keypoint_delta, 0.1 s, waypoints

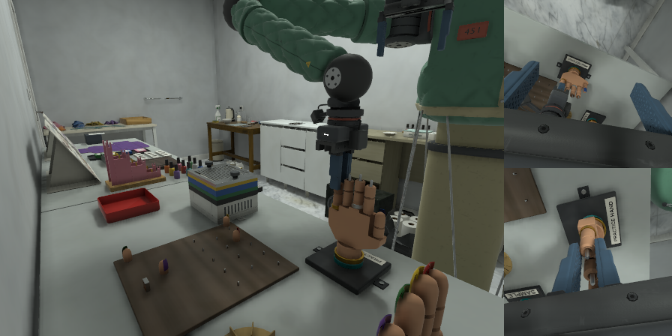R 182 182 534, 0 100 0, 79 0 61, 17. L 355 -94 649, 0 100 0, 75 0 -66, 110. Base. Camera 1167, 0 27 96, 100 2 0

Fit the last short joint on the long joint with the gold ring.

R500501500488499491511499509 L500500500500500499500500499 B500500500
